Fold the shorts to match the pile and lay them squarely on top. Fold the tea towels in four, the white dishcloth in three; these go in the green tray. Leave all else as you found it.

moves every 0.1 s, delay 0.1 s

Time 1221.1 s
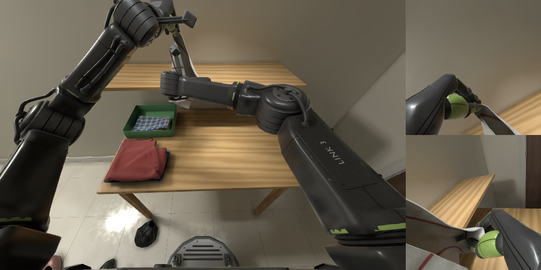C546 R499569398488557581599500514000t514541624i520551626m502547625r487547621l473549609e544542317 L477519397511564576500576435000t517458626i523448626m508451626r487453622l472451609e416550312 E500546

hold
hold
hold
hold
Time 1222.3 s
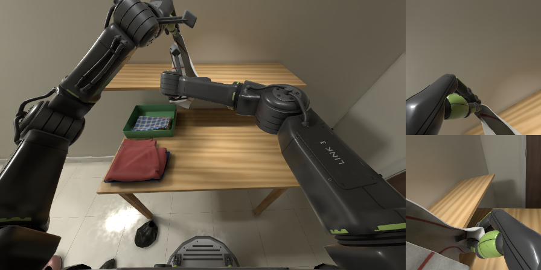C546 R499569398488557581599500514000t514541624i520551626m502547625r487547621l473549609e544542317 L477519397511564576500576435000t517458626i523448626m508451626r487453622l472451609e416550312 E500546

hold
hold
hold
hold
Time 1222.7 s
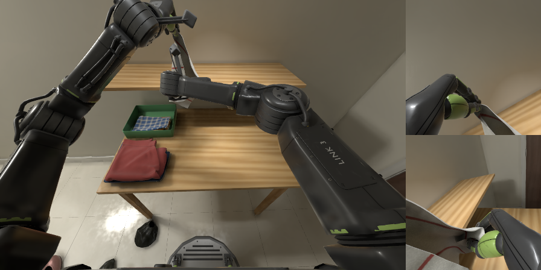C546 R499569398488557581599500514000t514541624i520551626m502547625r487547621l473549609e544542317 L477519397511564576500576435000t517458626i523448626m508451626r487453622l472451609e416550312 E500546

hold
hold
hold
hold
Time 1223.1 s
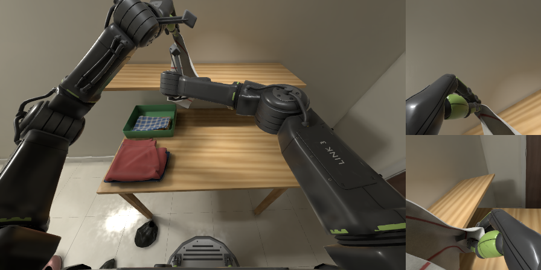C546 R499569398488557581599500514000t514541624i520551626m502547625r487547621l473549609e544542317 L477519397511564576500576435000t517458626i523448626m508451626r487453622l472451609e416550312 E500546

hold
hold
hold
hold
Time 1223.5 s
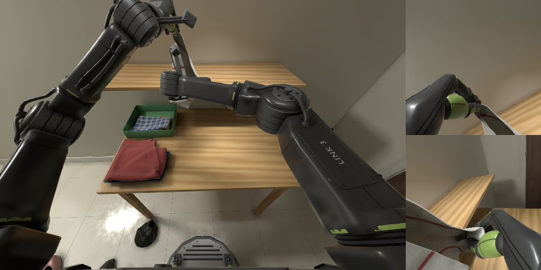C546 R499569398488557581599500514000t514541624i520551626m502547625r487547621l473549609e544542317 L477519397511564576500576435000t517458626i523448626m508451626r487453622l472451609e416550312 E500546

hold
hold
hold
hold
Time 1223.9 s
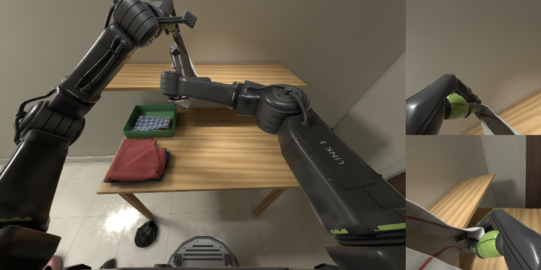C546 R499569398488557581599500514000t514541624i520551626m502547625r487547621l473549609e544542317 L477519397511564576500576435000t517458626i523448626m508451626r487453622l472451609e416550312 E500546

hold
hold
hold
hold
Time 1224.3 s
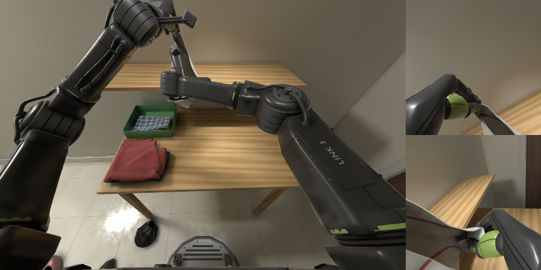C546 R499569398488557581599500514000t514541624i520551626m502547625r487547621l473549609e544542317 L477519397511564576500576435000t517458626i523448626m508451626r487453622l472451609e416550312 E500546

hold
hold
hold
hold
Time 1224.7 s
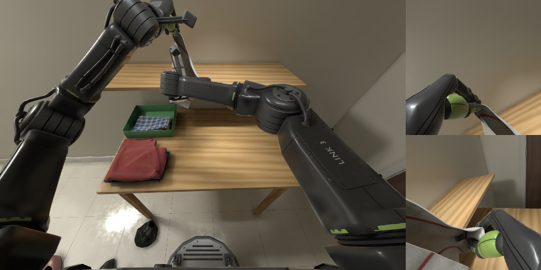C546 R499569398488557581599500514000t514541624i520551626m502547625r487547621l473549609e544542317 L477519397511564576500576435000t517458626i523448626m508451626r487453622l472451609e416550312 E500546

hold
hold
hold
hold
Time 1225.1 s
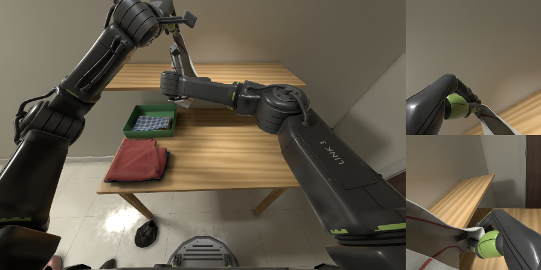C546 R499569398488557581599500514000t514541624i520551626m502547625r487547621l473549609e544542317 L477519397511564576500576435000t517458626i523448626m508451626r487453622l472451609e416550312 E500546

hold
hold
R504498498500498498500 L500500498
R507498496499496496500 L499501497499500500500
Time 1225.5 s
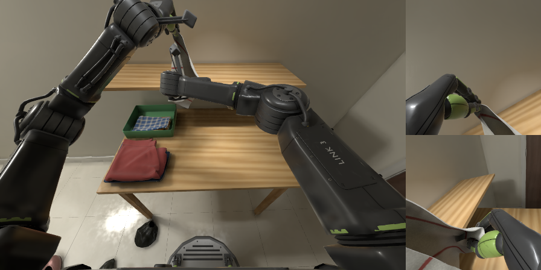C546 R499569398488557581599500515000t514541624i520551626m502547625r487547621l473549609e545542317 L477519397511564576500576435000t517458626i523448626m508451626r487453622l472451609e416550312 E500546

R508498496499495496500 L499501497498500500500
R508498496499494496500e513494501 L500501496498500500500
R509498496499494496500e513489500 L500501496498500500500
R508498496499495496500e512490499 L499502496498500500500
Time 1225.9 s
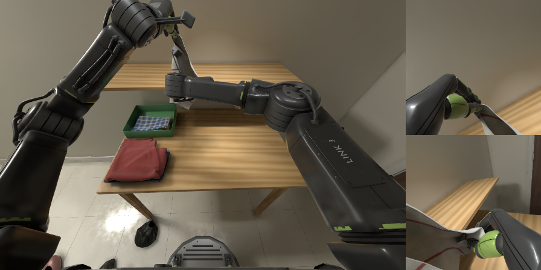C546 R502569396485559579597493523000t514541624i520551626m502547625r487547621l473549609e551539317 L476520396511566574500575434000t517458626i523448626m508451626r487453622l472451609e415550312 E500546

R508499496499495495500 L498503496498500500500
R508498496499494495500 L498503497498500500500
R509498496499493495500 L499503497497500500500
R509498495499494495500 L500503496497500500500
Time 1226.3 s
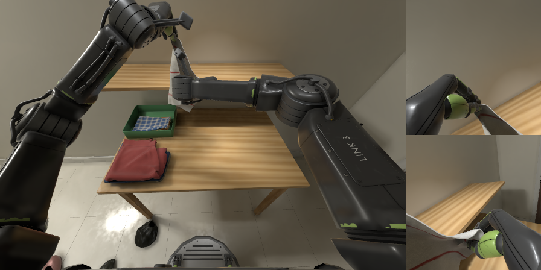C546 R505569395483561577594487532000t514541624i520551626m502547625r487547621l473549609e558536317 L475522395511569572500572431000t517458626i523448626m508451626r487453622l472451609e414550312 E500546

R509499495499494495500 L500504495498500500500
R509498495499493495500 L499505495498500500500
R509498495499493494500 L499505495498500500500
R509498495498493494500 L499505495497500500500
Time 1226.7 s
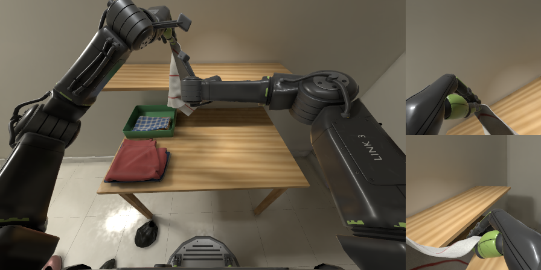C546 R508569393480564574589480541000t514541624i520551626m502547625r487547621l473549609e564534316 L474525393511571569500570428000t517458626i523448626m508451626r487453622l472451609e413551311 E500546

R509499495498493494500 L499506496497500500500
R509499495499492494500 L499506495497500500500
R510498494499492494500 L499507495497501500500
R510498494499492494500 L499508494497501500500
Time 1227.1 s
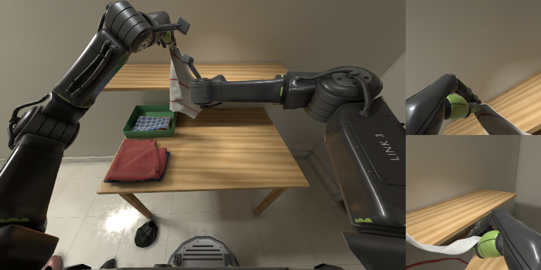C546 R512569391478568570581473552000t514541624i520551626m502547625r487547621l473549609e571532314 L474528392512574566500567425000t517457626i523448626m508451626r487453622l472451609e412552310 E500546

R510499494499492494500 L499509494497500500500
R510499494498492494500 L498509494497500500500
R510498494498492493500 L498510494496500500500
R510499494499492493500 L498512494496500500500
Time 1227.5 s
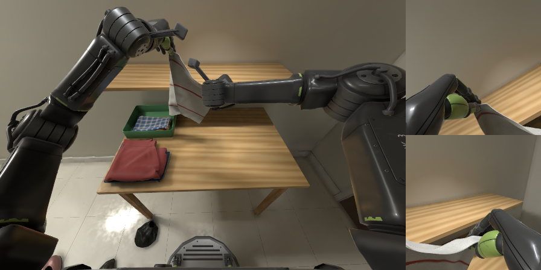C546 R516569389476572565571467562000t514541624i520551626m502547625r487547621l473549609e579530312 L473533389512577563500563422000t517457626i523448626m508451626r487453622l472451609e410554310 E500546

R510499494499492494500 L499512494497500499500e495505497
R510498494498492494500 L499512493497500499500e495503497
R509498494498492493500 L499512493496500500500
R509499494499492493500 L499513493496501500500
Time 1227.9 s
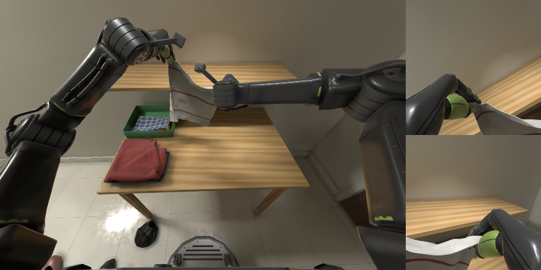C546 R520569387476576561559462571000t514541624i520551626m502547625r487547621l473549609e586528309 L472539387513580558500559419000t517457626i523448626m508451626r487453622l472451609e408556308 E500546

R508498494499492494500 L500512493497501500500
R507498494498492494500 L500511494497500500500
R507498494499493494500 L500511494497500500500
R506499494499493494500 L500511494497500500500
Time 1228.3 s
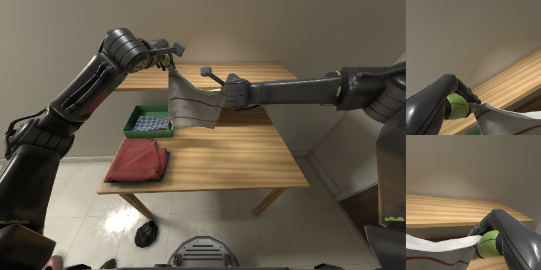C546 R523569384477579556546459578000t514542624i520551626m502547625r487547621l473549609e591526305 L472545385513583554500555416000t517458626i523448626m508451626r487453622l472451609e406559307 E500546

R506499494499493494500 L500510494497500500500
R505498494499492494500 L500510494497500499500
R505498494498493494500 L500510494497500499500
R505498494498493495500 L500510495498500500500
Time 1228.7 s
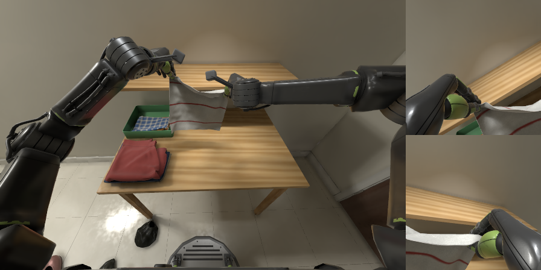C546 R525569382478583552533456584000t514542624i520551626m502547625r487547621l473549609e596525302 L472551382514585551500551414000t517458626i523448626m508451626r487453622l472451609e405561306 E500546

R505498495499493495500 L500509495498500500500
R504498495499494495500e508503495 L501509495497500500500
R504498495499494495500 L501509495
R504499495499494495500 L501509495498501500500
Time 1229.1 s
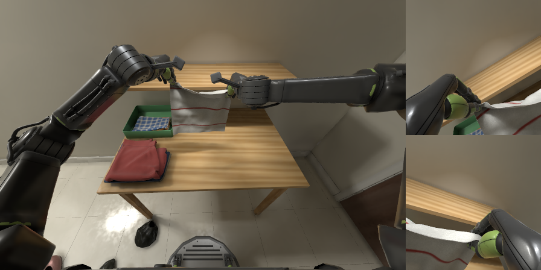C546 R527569380480585548521456587000t514542624i520551626m502547625r487547621l473549609e600524300 L472555381514587548500548412000t517457626i523448626m508451626r487453622l472451609e405563306 E500546

R503498495499494495500 L500508495498501500500e498502498
R503498495499494496500 L500508495498500500500e497500498
R503498495499495496500 L500508495497500499500
R502498495499495495500 L500508495
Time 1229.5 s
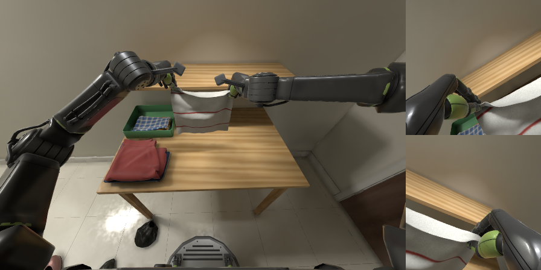C546 R529568378481587545510456589000t514542624i520551626m502547625r487547621l473549609e602523297 L472559379515588545500545411000t517457626i523448626m508451626r487453622l472451609e403564305 E500546

R502498496499494495500 L501508495498500500500
R502498496499495496500 L501508495498500500500
R502498497500497498500 L501504497
hold
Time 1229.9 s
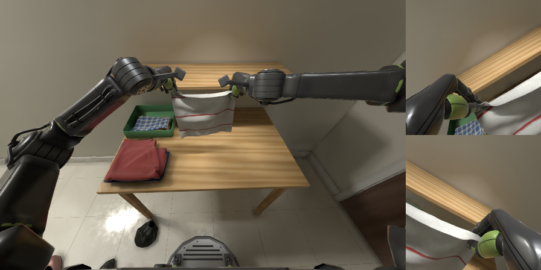C546 R530568377484589542501457590000t514542624i520551626m502547625r487547621l473549609e603522296 L472563377515589542500543410000t517457626i523448626m508451626r487453622l472451609e403566304 E500546

hold
hold
hold
hold
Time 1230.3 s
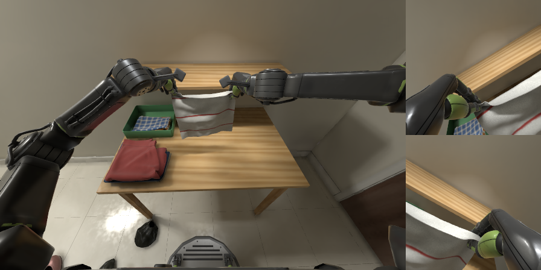C546 R530568377484589542500457590000t514542624i520551626m502547625r487547621l473549609e603522296 L472563377515589542500543410000t517457626i523448626m508451626r487453622l472451609e403566304 E500546

R499499499
R498500499
hold
R500499498
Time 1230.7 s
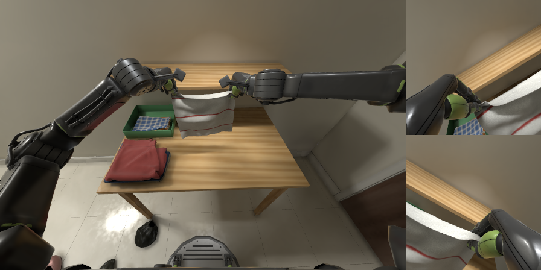C546 R530568377484589542500457590000t514542624i520551626m502547625r487547621l473549609e603522296 L472563377515589542500543410000t517457626i523448626m508451626r487453622l472451609e403566304 E500546

hold
L500499498
hold
hold
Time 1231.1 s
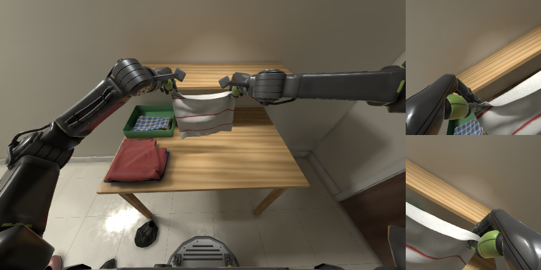C546 R530568377484589542500457590000t514542624i520551626m502547625r487547621l473549609e603522296 L472563377515589542500543410000t517457626i523448626m508451626r487453622l472451609e403566304 E500546

hold
hold
hold
hold
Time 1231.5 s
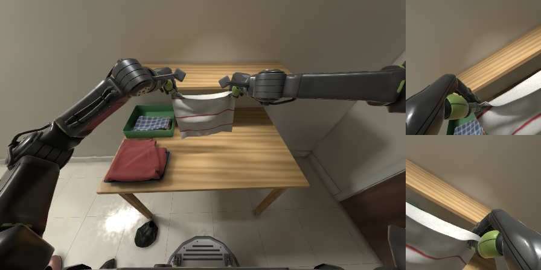C546 R530568377484589542500457590000t514542624i520551626m502547625r487547621l473549609e603522296 L472563377515589542500543410000t517457626i523448626m508451626r487453622l472451609e403566304 E500546

hold
hold
R500501499 L500501499
R500506499e498507501 L500506499e501507501
R500513499e498514501 L500513499e501515501
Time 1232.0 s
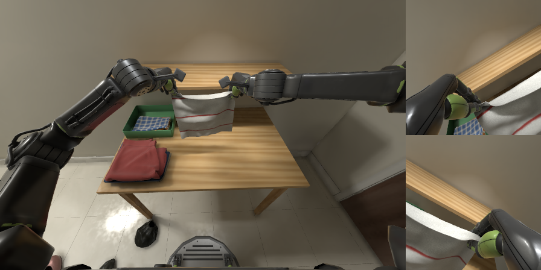C546 R530569377484589542500457590000t514542624i520551626m502547625r487547621l473549609e603523296 L472563377515589542500543410000t517457626i523448626m508451626r487453622l472451609e403567304 E500546

R500518498e499520501 L500519498e501521501
R499522498e499523502 L500522498e501523500
R500526499e499525503 L500526499e500524499
R500521499e499522502 L500522499e500521500
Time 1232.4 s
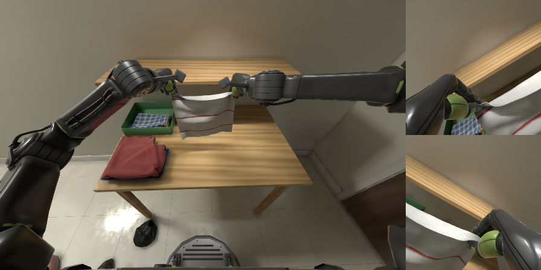C546 R530570377484589542500457590000t514542624i520551626m502547625r487547621l473549609e603524297 L472565377515589542500543410000t517457626i523448626m508451626r487453622l472451609e403568304 E500546

R500518499e499520501 L500518499e501520501
R500518499e499520501 L500517499e501520501
R500518499e499520501 L500518499e501520501
R500518499e499520501 L500518499e501520501
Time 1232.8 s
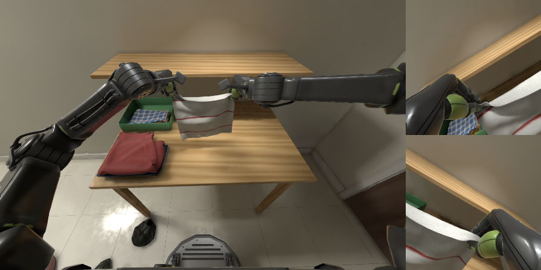C546 R530570377484589542500457590000t514542624i520551626m502547625r487547621l473549609e603524297 L472565377515589542500543410000t517457626i523448626m508451626r487453622l472451609e403568304 E500546

R500518499e499520501 L500518499e501519501
R500518499e499520501 L500519499e501519500
R500518499e499519501 L500518499e500519500
R500517499e499518501 L500516499e501518501
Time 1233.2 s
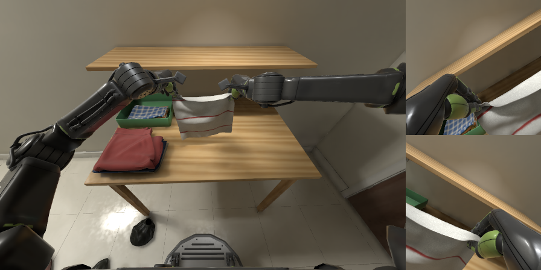C546 R530570377484589542500457590000t514542624i520551626m502547625r487547621l473549609e603524297 L472565378515589542500543410000t517457626i523448626m508451626r487453622l472451609e403568304 E500546

R500516499e499518501 L499516499e501518501
R500514499e499517500 L500514499e501517501
R500510499e499514499 L500510499e501513502
Re499508499 Le502506501
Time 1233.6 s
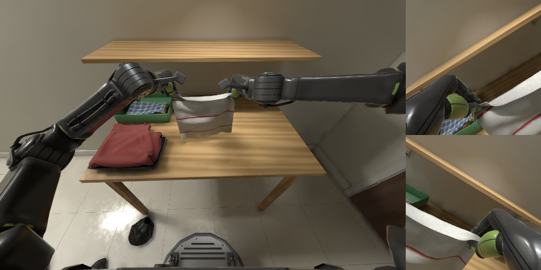C546 R530569377484589542500457590000t514542624i520551626m502547625r487547621l473549609e603523296 L472564378516589542500543410000t517457626i523448626m508451626r487453622l472451609e403567305 E500546

hold
hold
hold
hold
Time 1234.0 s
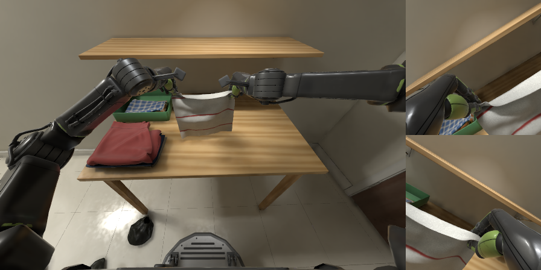C546 R530568377484589542500457590000t514542624i520551626m502547625r487547621l473549609e603522296 L472563378515589542500543410000t517457626i523448626m508451626r487453622l472451609e403566305 E500546

hold
hold
hold
hold
R502502499498499499500 L501501498498499500500
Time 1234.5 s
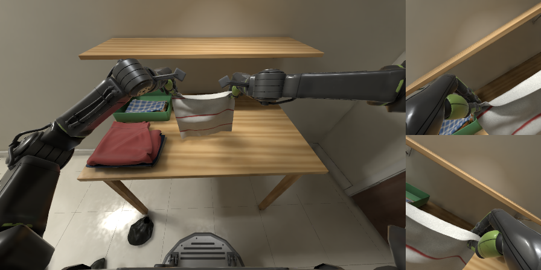C546 R530568377484589542500457590000t514542624i520551626m502547625r487547621l473549609e603522296 L472563378515589542500543410000t517457626i523448626m508451626r487453622l472451609e403566305 E500546

R504505499496499499500 L503502497496499500500
R505507499495499500500 L504502496495499500500
R505507499494498500500 L503502495494498500500
R505507499494498499500 L502502495494498500500
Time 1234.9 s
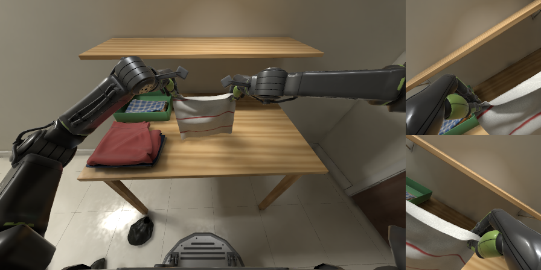C546 R531572377484592535498464593000t514542624i520551626m502547625r487547621l473549609e604522296 L473565376515592536502536407000t517457626i523448626m508451626r487453622l472451609e405565306 E500546

R504507499495499499500 L502503494495499500500
R502508498496499500500 L501505493495499500500
R500509496497499500500 L500507492496499500500
R500509492498500500500 L500508490
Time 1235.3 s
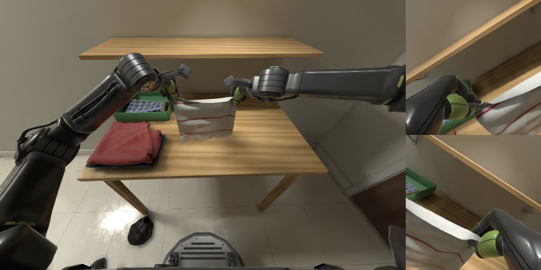C546 R533576376484594528496471596000t514542624i520552626m502547625r487547621l473549609e604523296 L474567373514595529504529404000t517457626i523448626m508451626r487453622l472451609e406565307 E500546

R500509489499500500500 L500509488499500500500
R500509486499500500500 L499510487
R500510484 L499510486499500500500
R500509485 L500509486
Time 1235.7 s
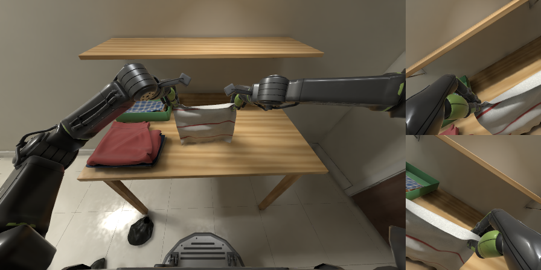C546 R533580371484595527496472596000t514542624i520552626m502547625r487547621l473549609e606525295 L474572368514595528504528404000t517457626i523448626m508451626r487453622l472451609e404568305 E500546

R500507486 L500507486
R500506486 L500507486500500500500
R500506485 L500506486
R500505486501500500500 L500505486501500500500
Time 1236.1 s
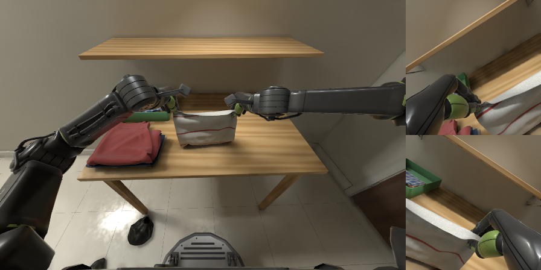C546 R533584365484595527496472596000t514542624i520552626m502547625r487547621l473549609e608527294 L474576362514595528504528404000t517457626i523448626m508451626r487453622l472451609e402570303 E500546

R500505486 L499504486
R499504486e504500497 L499504486
R500503487501499500500e503500497 L500503487501500500500
R500503488 L500503487
